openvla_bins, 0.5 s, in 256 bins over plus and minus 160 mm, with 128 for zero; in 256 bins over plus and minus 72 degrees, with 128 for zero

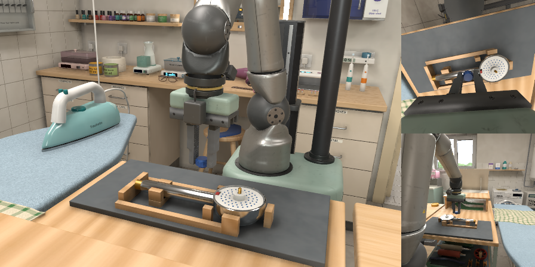R 4 45 649, -2 94 33, 89 17 -42, 25. Camera 1240, 2 -94 -33

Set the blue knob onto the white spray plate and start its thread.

175 146 100 128 95 117 35
